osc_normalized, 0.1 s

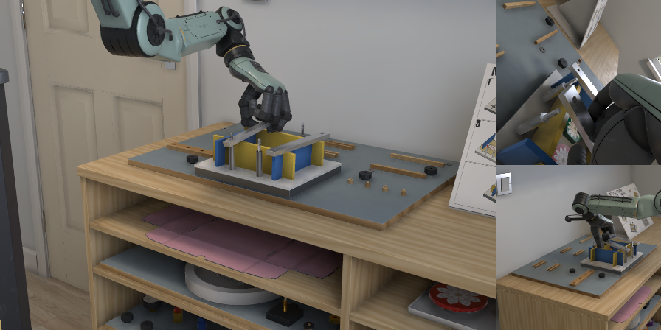R 572 51 98, -24 -11 -96, 20 -98 6, 6, tips 22 39 129, 23 76 131, 8 52 88, -13 49 79. Base. Camera -442 -1012 495, 64 70 -31, 74 -68 0

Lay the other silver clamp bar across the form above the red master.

[-0.004, 0.006, 0.010, 0.044, -0.004, 0.000, 0.90, 0.000, 0.000, 0.000, 0.000, -0.008, -0.002, 0.000, 0.000, 0.000, 0.000, 0.000, 0.000, 0.000, 0.000, 0.000]
